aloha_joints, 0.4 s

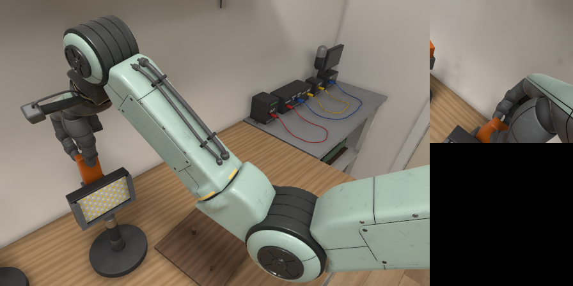R joints -9 42 91 -9 -96 12, 776 100 302, 1 0 -100, 99 -11 1, 14, tips 19 39 149, 30 73 150, 6 71 150, -14 51 67. Torso joints 769. Base. Camera 336 297 641, 45 -67 -59, -82 -58 3
[-0.163, 0.731, 1.585, -0.166, -1.675, 0.206, 0.12, 0.019, 0.039, 0.149, 0.030, 0.073, 0.150, 0.006, 0.071, 0.150, -0.014, 0.051, 0.067, 0.769, 0.000, 0.000, 0.000]

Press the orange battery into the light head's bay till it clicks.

[-0.161, 0.722, 1.582, -0.161, -1.666, 0.208, 0.00, 0.021, 0.071, 0.136, 0.028, 0.058, 0.144, 0.006, 0.053, 0.141, -0.013, 0.051, 0.068, 0.769, 0.000, 0.000, 0.000]
